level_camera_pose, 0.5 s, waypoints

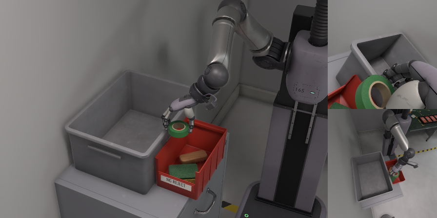R 48 891 1109, -3 98 -17, -98 0 19, 54, tips 13 7 105, 18 74 105, 3 74 105, -11 69 102. Camera 1105, 0 59 80, 100 0 0
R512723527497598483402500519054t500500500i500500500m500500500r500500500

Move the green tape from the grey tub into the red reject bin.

R519751526496599484402499520040t500517498i499489499m500493499r500499500
